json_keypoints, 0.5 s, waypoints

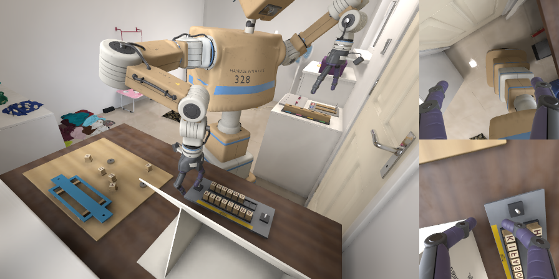R 297 -398 803, 0 0 -100, -21 98 0, 39, tips 0 -28 146, 0 27 146. L 308 201 1090, 0 0 -100, 0 -100 0, 126, tips 0 75 146, 0 -74 147. Base. Camera 693 -632 1292, -68 50 -54, 54 84 10
{"right": {"points": [297.4, -398.1, 923.0, 303.0, -426.8, 803.0, 290.8, -369.5, 803.0], "thumb": [0.0, -27.9, 146.4], "index": [0.0, 27.2, 146.4]}, "left": {"points": [308.4, 200.5, 1209.7, 308.3, 127.5, 1089.6, 308.3, 273.6, 1089.7], "thumb": [0.0, 74.6, 146.0], "index": [0.0, -74.0, 146.6]}, "base": [0.0, 0.0, 0.000]}

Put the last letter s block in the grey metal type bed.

{"right": {"points": [134.2, -521.9, 922.2, 131.2, -550.3, 802.0, 136.2, -492.0, 802.4], "index": [0.0, 26.9, 146.4]}, "left": {"points": [307.7, 200.0, 1209.8, 307.8, 127.2, 1089.7, 307.9, 273.3, 1090.0]}}
